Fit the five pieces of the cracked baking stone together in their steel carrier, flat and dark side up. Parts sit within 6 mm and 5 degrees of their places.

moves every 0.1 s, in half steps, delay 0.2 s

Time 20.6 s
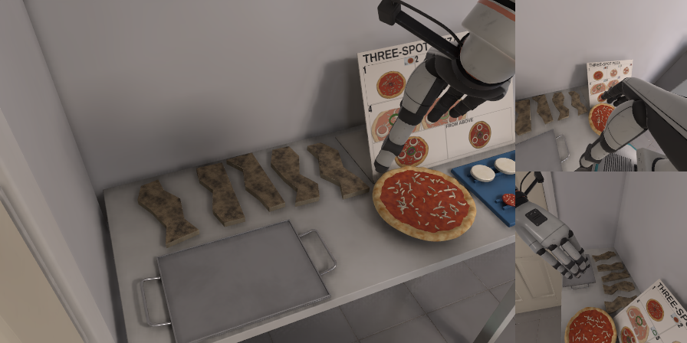C542 R551600383473595513548502588137t521485675i530648677m506649678r482650673l460647646e659550332

hold
R503500501 B502504500
B507513500
B515525500
B521536500
R495500498 B526545500
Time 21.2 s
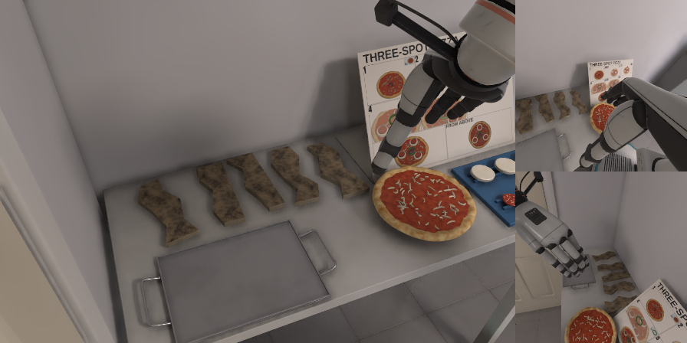C542 R549600381472595513548502588137t521485675i530648677m506649678r482650673l460647646e658550330

B529551500
B529552500
B528549499
B525544499
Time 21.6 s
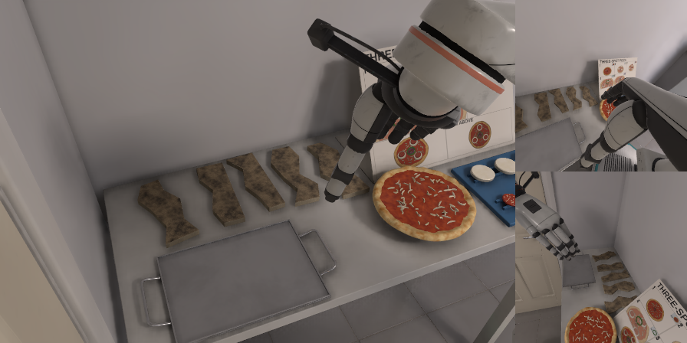C542 R527600365473595513548502588137t521485675i530648677m506649678r482650673l460647646e635550314

B521536500
B515525500
B508513500
hold
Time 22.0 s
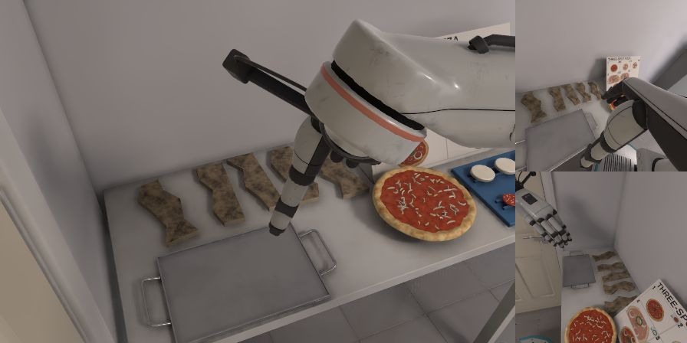C542 R512600354473595513548501588137t521484675i530648677m506649678r482650673l460647646e620550303

hold
hold
hold
hold
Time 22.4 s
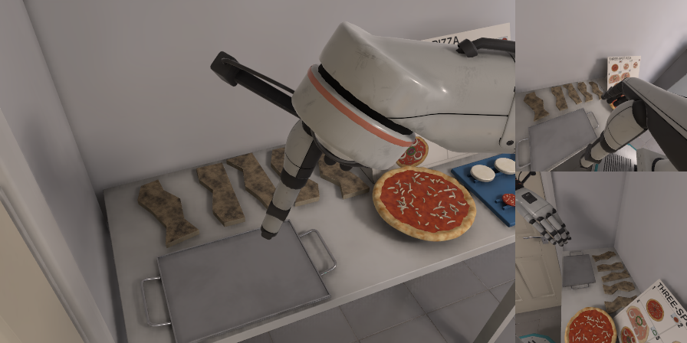C542 R512600354473595513548501588137t521484675i530648677m506649678r482650673l460647646e619550302

hold
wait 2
Ri501500500r500497501
Ri502500500m501500500r500465500l501486506
Ri503500500m502500500r501423476l505444506
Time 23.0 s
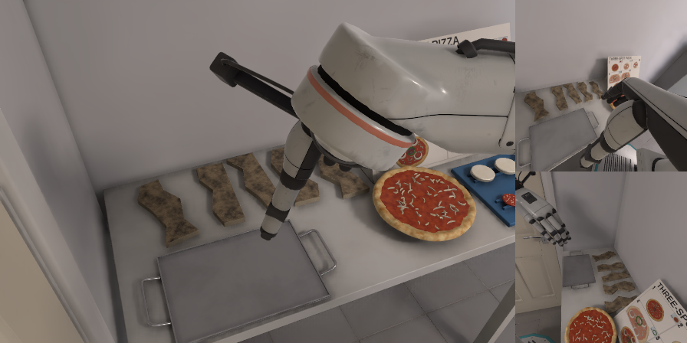C542 R511600354473595513548502588137t521484675i530648677m506649678r482650673l460647646e619550302

Rm503500500r503419439l510414476
Rr503451431l509430438
Rr502485454l504470437
Rr501498484
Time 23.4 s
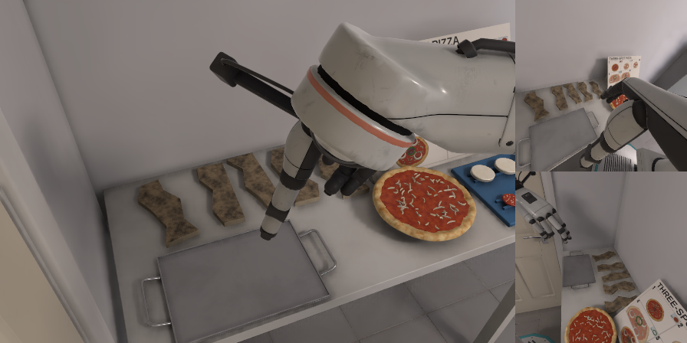C542 R511600354473595513548502588137t521484675i533648677m508649678r485562628l468568637e619550302

Ri501500500l501501493
R501500502500498500500t500503501i501494501m500497500r500501494l501501497
R497506508498492494500t500509501i500488501m500491500
R489512515495484489500t500511501i500486500m500488500
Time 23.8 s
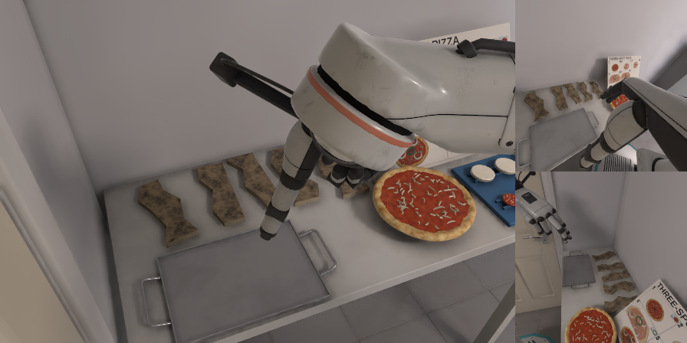C542 R511600354473595513548501588137t521484675i534648677m509649678r486556599l470555587e619550302

R478524529491470480500t500511500i500489500m500488500
R471532540488456472500t500511500i500489500m500488500
R470540547488448471500t500513500i500487500m500488500
R471542549488442472500t500513500i500488500m500488500
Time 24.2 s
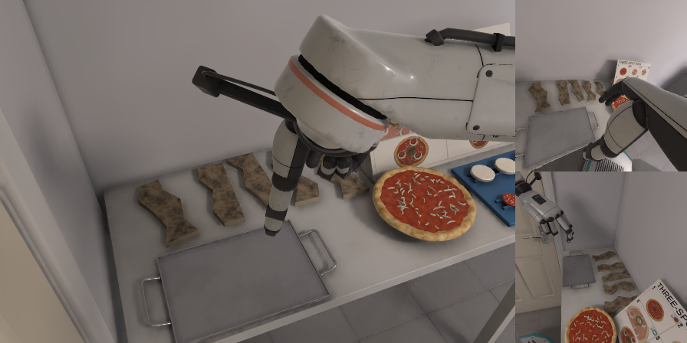C542 R508605359486599502527502596110t522500677i534629678m509633678r486557594l470556585e613550303

R471542549489442474500t500512500i500488500m500488500
R473542548491442478500t500511500i500488500m500488500
R473544550490440481500t500510500i500490500m500488500
R476544551491438484500t500510500i500495500m500490500
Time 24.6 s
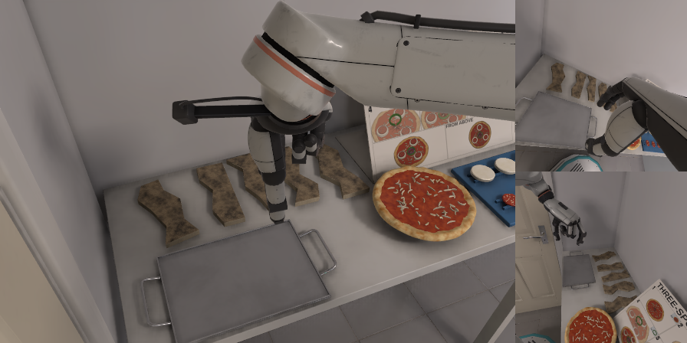C542 R503614368507599492490509599082t522514677i534615678m509619678r486557594l470556585e605550306

R474544552493436488500t500503500i500498500m500495500
R476544551496436491500t500503500m500497500
R474544552498438494500t500499500m500499500
R474544552499438498500t500506499i500496499m500497499r500500498l500500499
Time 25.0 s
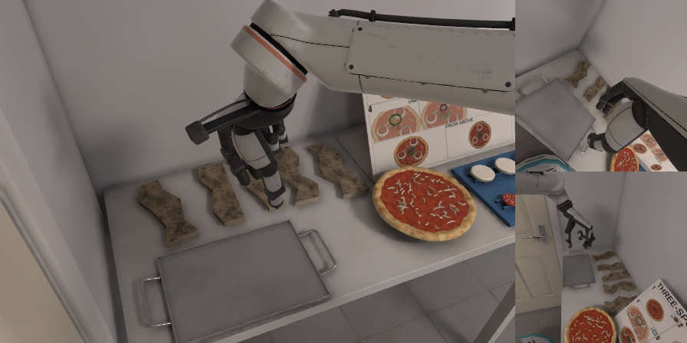C542 R498624379525597492448520583063t522523677i534607678m509608678r486557594l470556585e597552312

R472546553501438502500t500502500i500499500m501500500r500501500l500499500
R472546551504440505500t500505500i500498500m500498500r500500499l501500500
R472544551508442508500t500500501i500502500m500501500r500500501l501500501
R470544552509444511500i500501500m500501500
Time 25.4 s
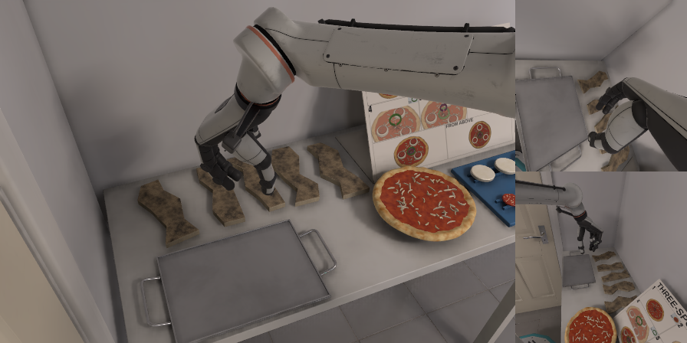C542 R491635392529595507414523545058t522527676i534605678m509606678r486557593l470555584e589556321

R470544552511448515500
R472544551514452518500
R475544550515458520500
R479542548517464519500
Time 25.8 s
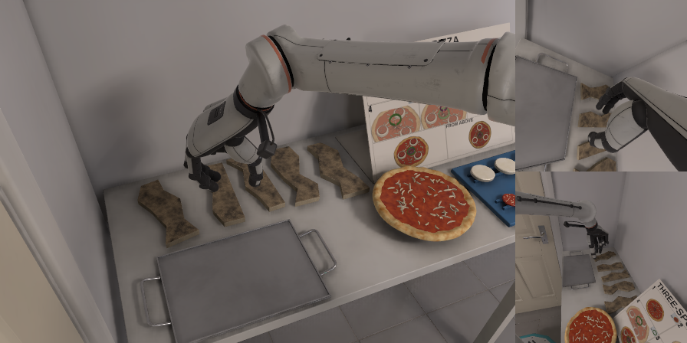C542 R484644403518596522402515513059t522527677i534606678m509607678r486557594l470556585e586558326

R486544545517472519500
R493538540517480519500
R499528529513490514500
R502516514508496508500
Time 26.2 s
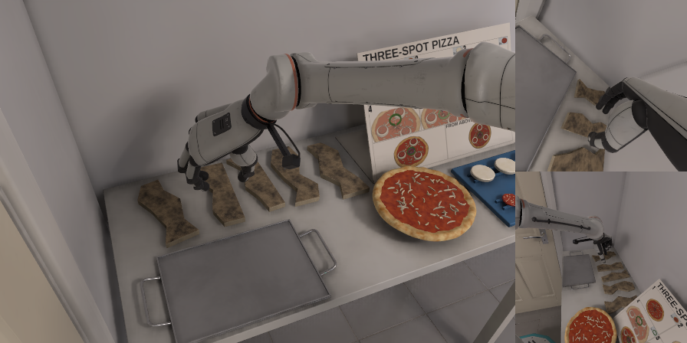C542 R478654414499593535401503489059t522527677i534606678m509607678r486557594l470556585e584561332

R502508504
R503502501501500502500
R503500501501500502500
hold
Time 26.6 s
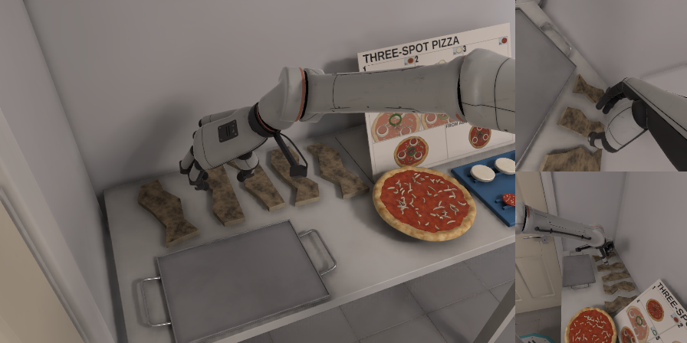C542 R478657418493591540401499485059t522527677i534606678m509607678r486557594l470556585e584562334

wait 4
R503496497
hold
hold
R502498499
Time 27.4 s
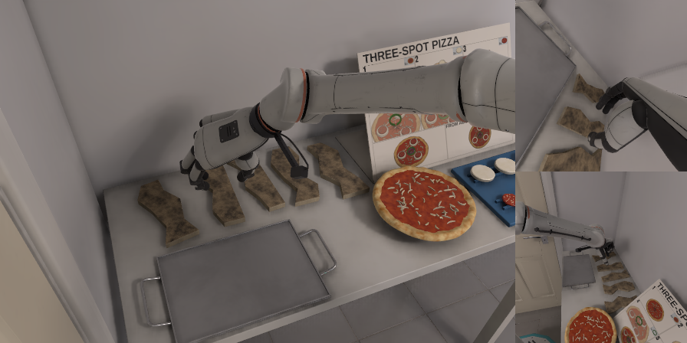C542 R478657418493591540401498485059t522527677i534606678m509607678r486557594l470556585e584561334

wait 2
R502498504
R502504510
R501524517
R498542520
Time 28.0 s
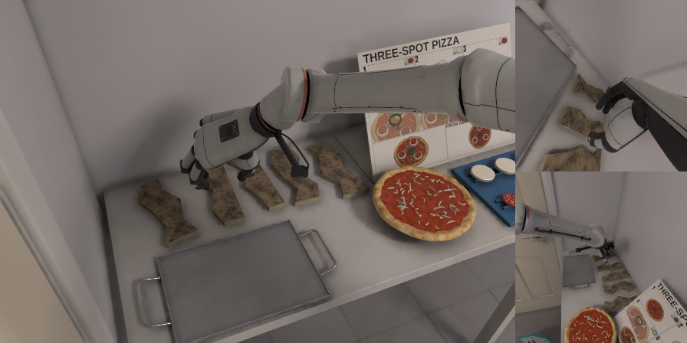C542 R478657419493591540401498485059t522527677i534606678m509607678r486557594l470556585e584562334

R499544518
R502532510
R503516503
R502508499
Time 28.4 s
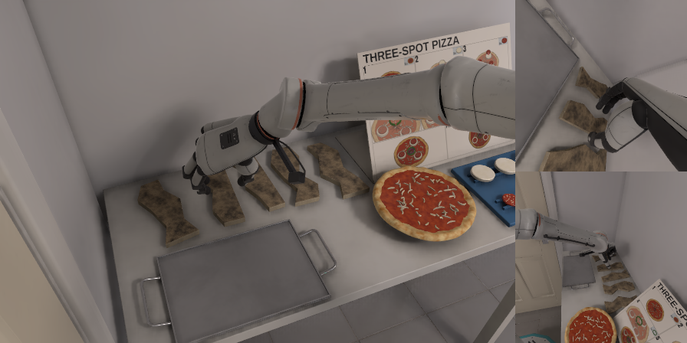C542 R478665423493591540401499485059t522527677i534606678m509607678r486557594l470556585e581565338

hold
hold
hold
R500498500496498500500
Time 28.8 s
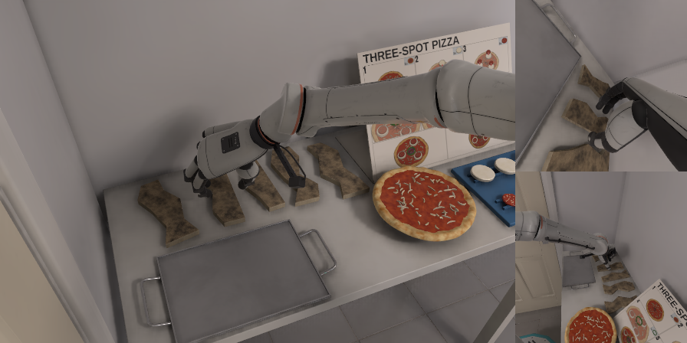C542 R478667423493591540401498485059t522527677i534606678m509607678r486557594l470556585e581565339

R498500505484498498500
R499504509470500495500
R500508511463500494500
R500508511463500494500
R500508511464500496500
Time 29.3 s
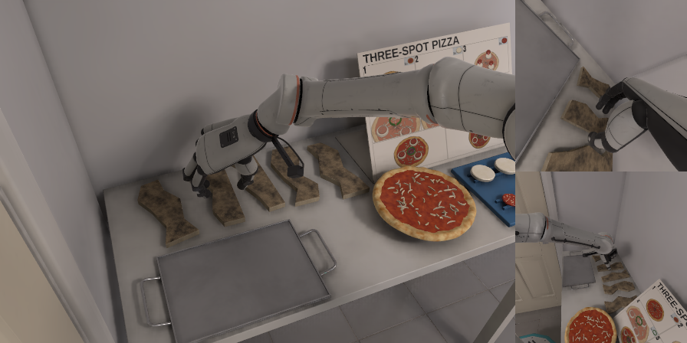C542 R478668423495597526401499485059t522527677i534606678m509607678r486557594l470556585e577571346

R500508506466500497500
R502510504480500498500
R500510500
R501508497
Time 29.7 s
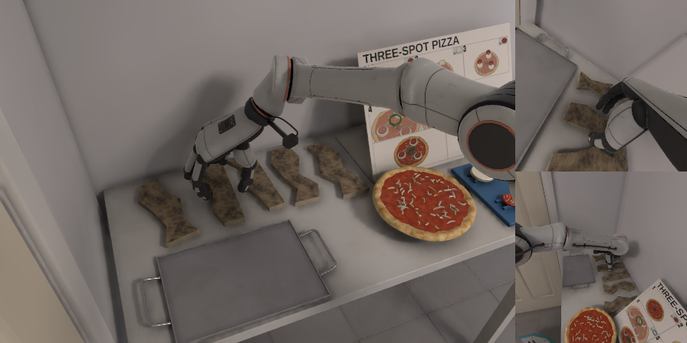C542 R478670424498600503401498484059t522527677i534606678m509607678r486557594l470556585e574580355

R501508497
R502510499
R502510499
R502510499
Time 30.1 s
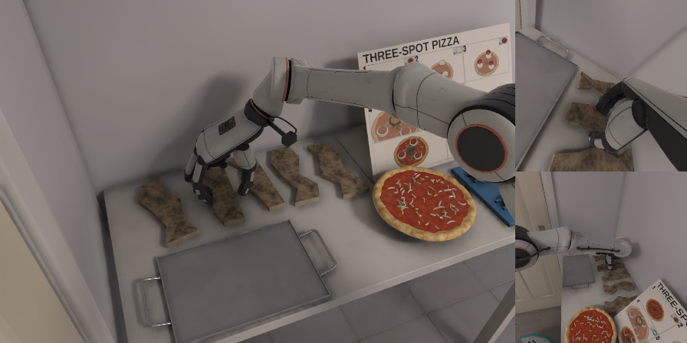C542 R477673424498600500401498484059t522527677i534606678m509607678r486557594l470556585e573583357

R502498499
R501498497t499500499
Rt499499499
hold
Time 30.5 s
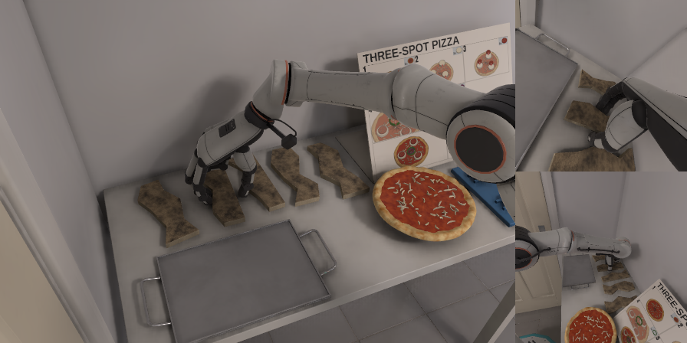C542 R478674424498600500401498484059t522527677i534606678m509607678r486557594l470556585e573583357

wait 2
Rm500499500
Rt500504500i500496500m500495500
hold
Rt500504500i500496500m500495500
Rt500503500i500501500m500495500
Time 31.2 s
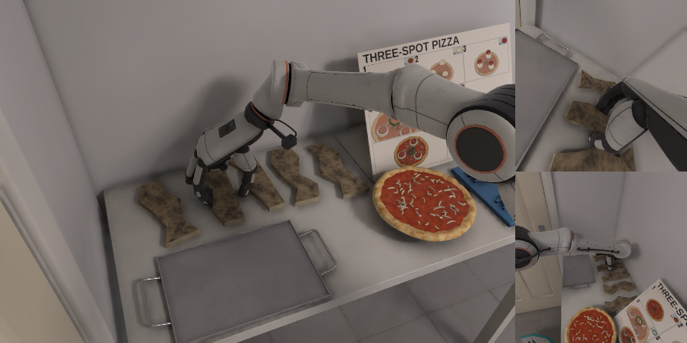C542 R478674424498600500401498484055t521528676i534605678m509604678r486557594l470556585e573583357

Rt500503500m500495500
Rt500503500m500501500
Rt501506499i500496499m500497499r500500499l500500499
Rt501517497i499490498m499492497r500500496l500500497
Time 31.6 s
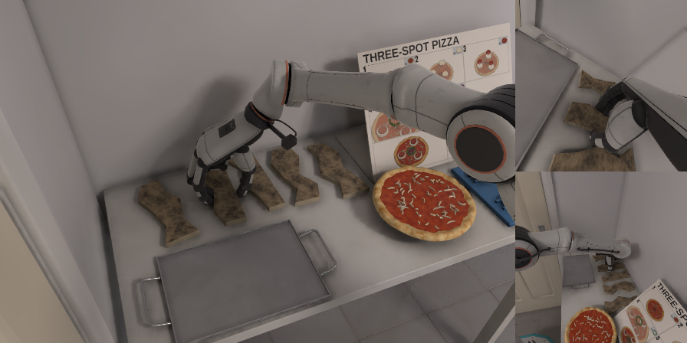C542 R477674424498600500401498484051t521531676i534605678m509600678r486557594l470556585e573583357

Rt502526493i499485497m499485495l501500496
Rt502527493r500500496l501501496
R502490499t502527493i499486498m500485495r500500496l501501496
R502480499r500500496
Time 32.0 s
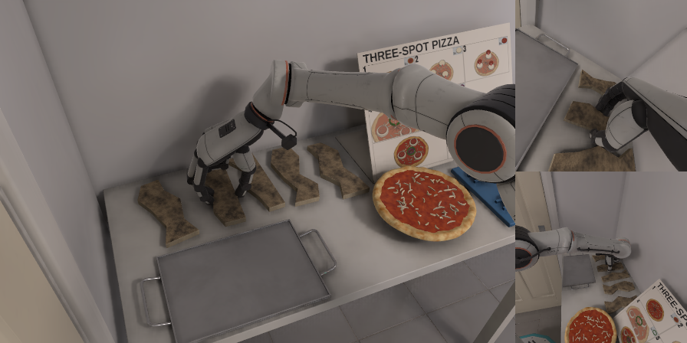C542 R478674424498600500401498484046t521533676i534601677m509599677r486557591l470556581e573583357

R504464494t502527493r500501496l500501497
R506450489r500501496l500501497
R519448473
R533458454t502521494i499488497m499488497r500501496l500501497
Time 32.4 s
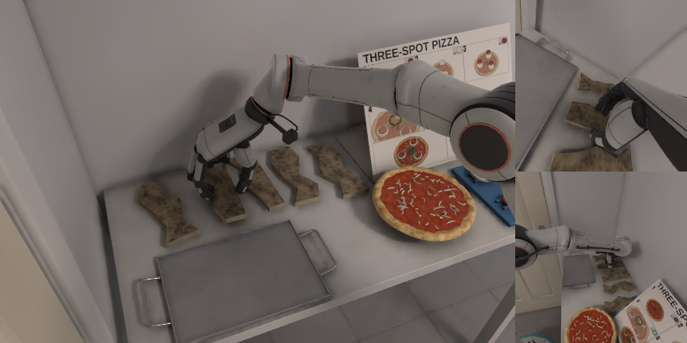C542 R478670423498600500401498485045t521533676i534601678m509599677r486557586l470557577e574581356

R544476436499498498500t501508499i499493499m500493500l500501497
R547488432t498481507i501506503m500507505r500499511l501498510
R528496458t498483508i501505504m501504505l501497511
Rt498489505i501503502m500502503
